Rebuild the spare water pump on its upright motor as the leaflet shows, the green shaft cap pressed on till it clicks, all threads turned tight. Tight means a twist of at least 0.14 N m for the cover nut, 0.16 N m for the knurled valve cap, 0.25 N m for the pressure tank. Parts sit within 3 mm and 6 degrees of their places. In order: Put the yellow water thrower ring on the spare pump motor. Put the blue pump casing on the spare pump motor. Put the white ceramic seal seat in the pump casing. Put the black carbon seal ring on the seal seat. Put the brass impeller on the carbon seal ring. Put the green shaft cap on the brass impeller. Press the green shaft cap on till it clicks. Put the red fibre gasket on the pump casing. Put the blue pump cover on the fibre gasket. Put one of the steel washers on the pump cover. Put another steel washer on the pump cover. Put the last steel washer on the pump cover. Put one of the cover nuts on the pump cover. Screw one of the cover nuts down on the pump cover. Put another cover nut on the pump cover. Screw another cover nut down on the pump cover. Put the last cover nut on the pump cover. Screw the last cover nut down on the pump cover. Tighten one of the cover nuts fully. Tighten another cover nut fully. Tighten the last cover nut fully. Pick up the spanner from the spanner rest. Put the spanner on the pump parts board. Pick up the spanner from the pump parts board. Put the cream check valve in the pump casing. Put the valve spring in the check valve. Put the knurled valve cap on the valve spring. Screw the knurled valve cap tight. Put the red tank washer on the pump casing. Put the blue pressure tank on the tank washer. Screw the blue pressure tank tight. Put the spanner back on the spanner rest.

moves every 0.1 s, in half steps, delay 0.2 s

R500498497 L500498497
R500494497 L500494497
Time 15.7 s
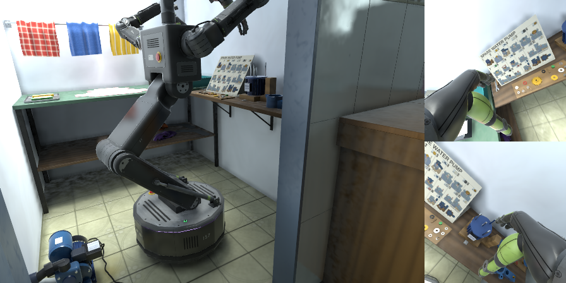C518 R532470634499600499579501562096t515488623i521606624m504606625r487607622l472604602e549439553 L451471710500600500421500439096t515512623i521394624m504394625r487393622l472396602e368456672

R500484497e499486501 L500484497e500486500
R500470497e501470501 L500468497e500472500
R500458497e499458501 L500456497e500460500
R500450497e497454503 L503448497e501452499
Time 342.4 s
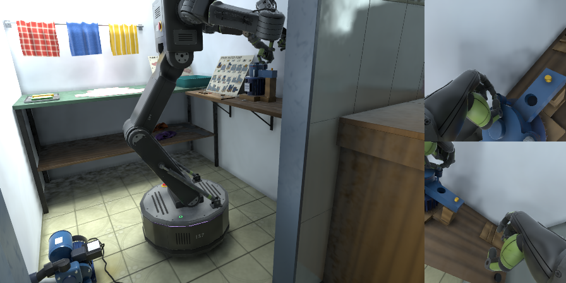C518 R580498582500600500587500550023t517521606i517573607m506544574r490540566l479539560e550475498 L580514654500600500402500478001t518465606i518441607m507455563r490458556l478459551e494453695

L496498501500454500500t500501500i500499500r500501500
L494498500500408500500t500504502i500497500r500501500e551500449
L496498498501386499500t500505501i500496500
L499498499501382499500
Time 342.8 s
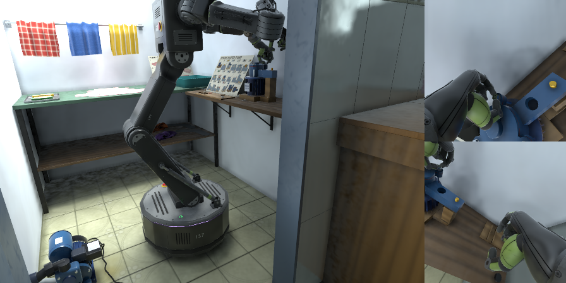C518 R579498582500600500587500550023t517521606i517573607m506544574r490540566l479539560e550475498 L579514654499600499415499448004t518466606i518439608m507455563r490458556l478459551e499453691

L497500497500382500500t500502499e565516407
Re501498501 L497498497501384501500t499495499i500505500m500501511r500502510l501502508
L497496497503390500500t500497499i500502499
L497494497501398499500t500496500i500504500r500501508
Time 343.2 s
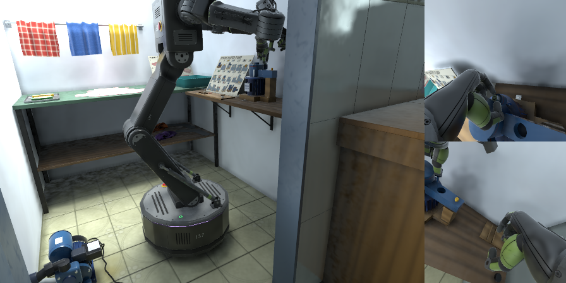C518 R580498582500600500587500550023t517521606i517573607m506544574r490540566l479539560e550475498 L580514654500600500494500400005t518468606i518439608m507457568r490460561l479460555e512456672

L494500500500424500500t500499499i500501499
L496498501500464500500t501496498i501504498m500500498r500499498l500500499
L497498503500512500500t501494496i501506496m500500497r500500497l500500497
L497498503500558500500t501494497i501506497m500500497
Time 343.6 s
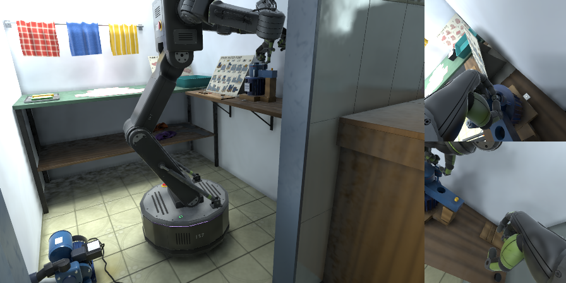C518 R580498582500600500587500550023t517521606i517573607m506544574r490540566l479539560e550474498 L580514653500600500538500407004t517467606i518440607m507456573r490460565l479461559e518459658

L497498505500586500500t501493498i501507498m500500497r500500497l501499498e475484576
L497496505500602500500m500500497r500500497l501499498
L498496504500612500500t501493498m500500497l501499498
L498496504500616500500t500493497m500500497r500500497l500500498e444478590
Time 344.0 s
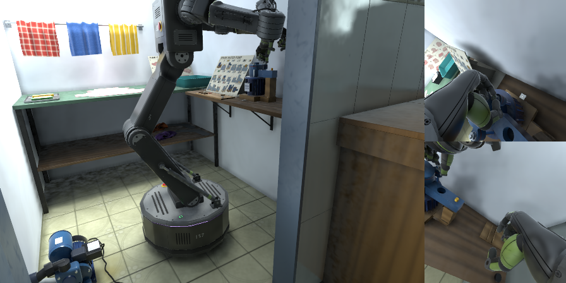C518 R579498582500600500587500550023t517521606i517573607m506544574r490540566l479539560e550475499 L580515653500600500483500402001t518466606i519443607m507456569r490460562l479460556e512456672

L497498503499618501500t500492496i501507497m500500497l500500498
L499498501499618501500i501506497m500500497r500499497l500500498
L499498501499612499500t500495498i501505498e441496563
L497496503499574499500t500499499i500502499m500500501r500500501l500500501
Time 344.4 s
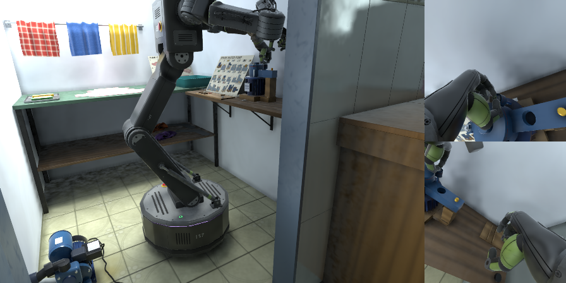C518 R580498582500600500587500550023t517521606i517573607m506544574r490540566l479539560e550475498 L580515654499600501414499449001t518465606i518442607m507456565r491460559l479460553e500454690

L496496501499522499500t500502500i500499500m500500502
L496500498499458499500t500504501i500497500
L496500498499410499500t500505501i500496500
L497498497499386499500t500503500i500497499e566510427
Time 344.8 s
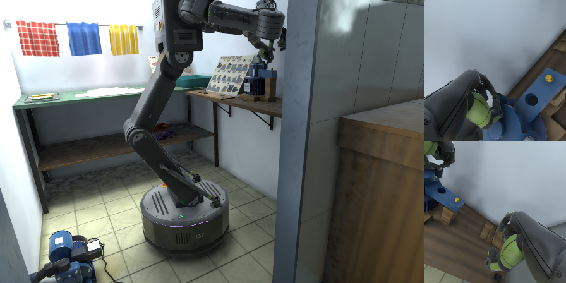C518 R579498582500600500587500550023t517521606i517573607m506544574r490540566l479539560e550474498 L579514654500600500406500466004t518467606i518440608m507456567r491460559l479460554e496453694

L499498499500380500500
L499498499500380500500m500500503r500500502l500500502e566514406
Re501504501 L497500497501382501500t499495501i500504501m499500508r499500507l500501506
L496496496503388500500i500504501
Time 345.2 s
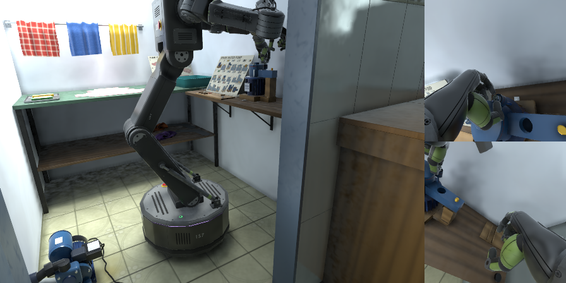C518 R580498582500600500587500550023t517521606i517573607m506544574r490540566l479539560e550475498 L580515654500600499463499407008t518470606i518437607m507456567r491460560l479460554e509455678

L496494496501396499500t499501500i500504500
L494502500501424501500t500500499i500500499m500500501r500500501
L496500501501462501500t501497498i500502498m500500498r500500498l501500498
L496498501500512500500t501493497i501505497m500500497r500500497
